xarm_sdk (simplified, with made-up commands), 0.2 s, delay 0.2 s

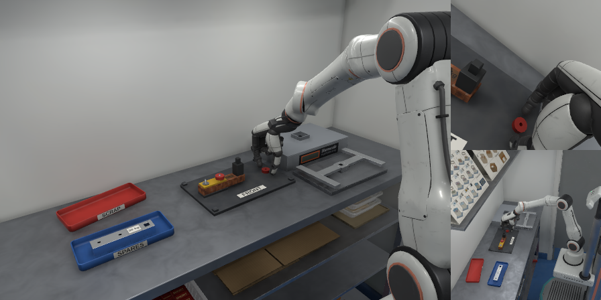R 693 -84 38, 3 1 -100, 99 16 3, 24, tips 21 33 177, 21 96 178, 9 61 100, -14 58 89, -31 56 82. Base. Camera -151 450 531, 83 -38 -40, -43 -90 -3
arm.set_servo_cartesian([693.0, -84.1, 37.6, 178.3, -0.2, 99.3])
arm.set_gripper_position(150)
arm.move_thumb(21.2, 33.0, 177.1)
arm.move_index(21.2, 96.3, 178.1)
arm.move_middle(9.5, 60.5, 99.8)
arm.move_ring(-14.1, 57.7, 89.4)
arm.move_little(-31.0, 56.4, 82.2)
base.move(0.0, 0.0, 0.0)

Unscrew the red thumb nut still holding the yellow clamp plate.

arm.set_servo_cartesian([692.5, -81.5, 80.6, 178.1, -0.2, 99.3])
arm.set_gripper_position(132)
arm.move_thumb(21.1, 36.1, 177.0)
arm.move_index(21.0, 95.7, 178.0)
arm.move_middle(9.3, 60.3, 103.8)
arm.move_ring(-14.1, 57.6, 93.3)
arm.move_little(-30.0, 55.5, 83.8)
base.move(-0.2, 0.1, 0.0)
